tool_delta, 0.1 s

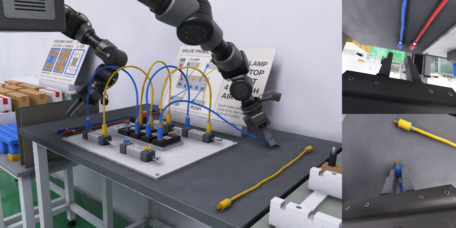R 337 335 1024, 51 86 -4, -8 0 -100, 14. L -376 288 1193, -57 67 -48, 64 0 -76, 30. Camera 345, 0 23 97, 100 -1 0

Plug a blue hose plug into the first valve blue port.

R500500501500500500486 L502501513
